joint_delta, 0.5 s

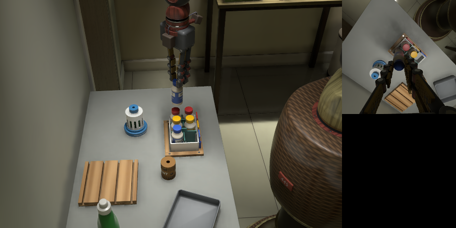R joints 46 2 34 101 -1 42 -67, 370 -357 220, 0 -1 -100, -37 93 -1, 25. Torso joints 283. Base. Camera 797 497 914, -32 -68 -66, -90 44 -2

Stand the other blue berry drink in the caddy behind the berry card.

R419434522583505466577494 B500500500
